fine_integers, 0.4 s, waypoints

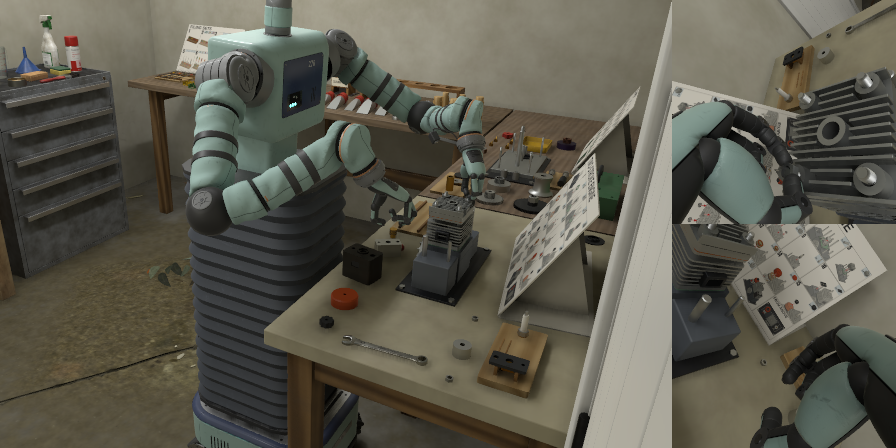R 420 -220 192, 0 0 -100, 91 42 0, 14, tips 14 20 91, 15 57 92, 5 36 62. L 510 32 184, 1 -2 -100, -64 77 -2, 4, tips 15 -27 90, 17 -48 91, 5 -38 52. Base. Camera 817 -1274 694, -41 82 -41, 89 46 3
42035,-22032,19191,-16828,-26488,-26,1447,1407,1971,9058,1451,5718,9159,521,3639,6249,50986,3195,18392,10731,-29523,284,350,1507,-2654,9007,1717,-4752,9069,526,-3776,5231,0,0,0

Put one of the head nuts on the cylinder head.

42059,-22116,19235,-16886,-26478,16,1251,1412,2261,9023,1453,5748,9169,521,3623,6251,50986,3181,18334,10725,-29522,280,678,1498,-2489,9026,1709,-4906,9084,526,-3681,5313,33,-11,3
